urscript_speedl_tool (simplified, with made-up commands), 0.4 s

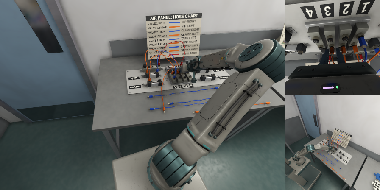R 295 583 713, -9 76 64, -99 1 -15, 24. Base. Camera 657, 0 77 64, 100 0 0

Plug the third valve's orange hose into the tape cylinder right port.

speedl(in_tool([0.025, -0.005, -0.131, 0.00, 0.00, 0.00]), a=5)
rq_move(186)
set_base([0.000, 0.000, 0.000])
